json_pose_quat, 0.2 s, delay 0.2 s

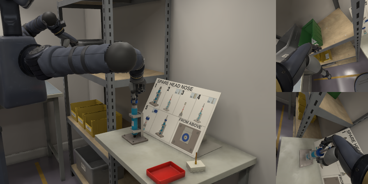R 469 -273 204, -1 0 -100, 74 67 -1, 41, tips 15 19 125, 24 75 126, 6 75 125, -10 41 66, -22 39 60. L 385 126 388, 0 0 -100, -100 0 0, 96, tips 15 12 123, 21 -106 124, 4 -106 125, -13 -107 122, -28 -104 102. Base. Camera -326 -1102 532, 68 69 -25, 71 -71 -1
{"right": {"position": [0.469, -0.273, 0.204], "rotation": [0.005, -0.406, -0.914, 0.001], "gripper": 0.041, "thumb": [0.015, 0.019, 0.125], "index": [0.024, 0.075, 0.126], "middle": [0.006, 0.075, 0.125], "ring": [-0.010, 0.041, 0.066], "little": [-0.022, 0.039, 0.060]}, "left": {"position": [0.385, 0.126, 0.388], "rotation": [0.001, 0.707, -0.707, -0.001], "gripper": 0.096, "thumb": [0.015, 0.012, 0.123], "index": [0.021, -0.106, 0.124], "middle": [0.004, -0.106, 0.125], "ring": [-0.013, -0.107, 0.122], "little": [-0.028, -0.104, 0.102]}, "base": [0.000, 0.000, 0.000]}

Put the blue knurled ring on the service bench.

{"right": {"position": [0.469, -0.272, 0.205], "rotation": [0.002, -0.666, -0.746, 0.004], "thumb": [0.015, 0.018, 0.125], "index": [0.024, 0.074, 0.125], "middle": [0.006, 0.074, 0.125], "ring": [-0.010, 0.041, 0.065], "little": [-0.021, 0.039, 0.060]}, "left": {"position": [0.385, 0.126, 0.389]}}
